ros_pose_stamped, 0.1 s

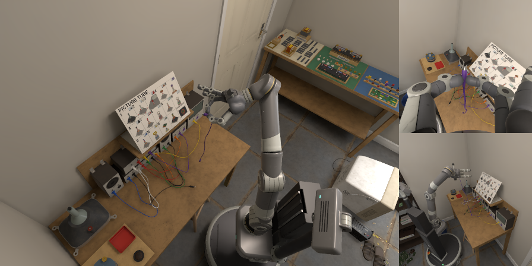R 427 -255 682, 84 24 -50, 35 -93 14, 4, tips 0 -17 158, 30 126 155, 0 10 161, -30 125 156. Camera 449 423 1460, 0 -59 -81, -99 -10 7
pose: {position: {x: 0.4273, y: -0.2553, z: 0.6823}, orientation: {x: -0.844, y: -0.189, z: -0.501, w: 0.029}}
gripper: {position: 0.0036}
thumb: {thumb_x: 0.0000, thumb_y: -0.0167, thumb_z: 0.1583}
index: {index_x: 0.0303, index_y: 0.1265, index_z: 0.1553}
middle: {middle_x: 0.0000, middle_y: 0.0103, middle_z: 0.1607}
ring: {ring_x: -0.0303, ring_y: 0.1254, ring_z: 0.1562}

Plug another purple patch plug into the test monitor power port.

pose: {position: {x: 0.4272, y: -0.2552, z: 0.6824}, orientation: {x: -0.844, y: -0.189, z: -0.501, w: 0.029}}
gripper: {position: 0.0000}
thumb: {thumb_x: 0.0000, thumb_y: 0.0059, thumb_z: 0.1423}
index: {index_x: 0.0303, index_y: 0.1260, index_z: 0.1558}
middle: {middle_x: 0.0000, middle_y: -0.0236, middle_z: 0.1328}
ring: {ring_x: -0.0303, ring_y: 0.1256, ring_z: 0.1560}
